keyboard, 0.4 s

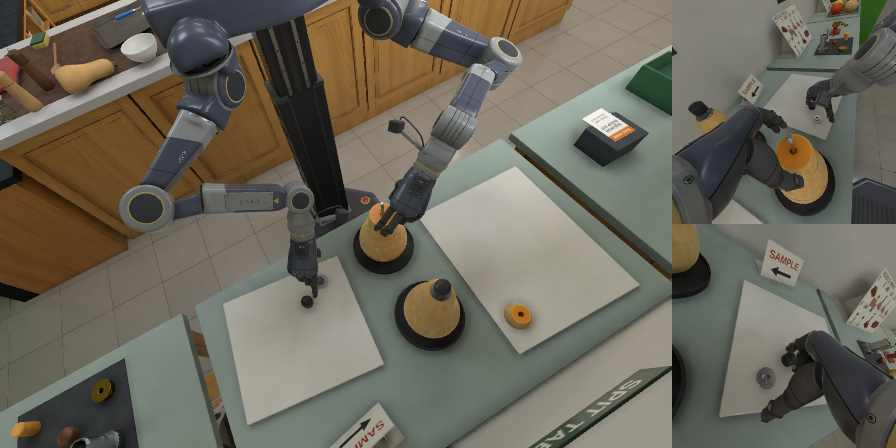R -166 801 292, 0 100 -2, -6 -2 -100, 70, tips 15 -12 123, 15 102 125, 7 44 74, -10 40 66, -21 39 60. L 30 660 388, -39 91 12, 36 3 93, 80, tips 15 1 125, 24 -94 126, 6 -95 126, -10 -41 64, -22 -40 58. Base. Camera 866, -12 87 48, 99 14 0

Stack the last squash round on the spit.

L> d77 r12 s39 i1 q5 l2 ring 0 1 1 little 1 0 1
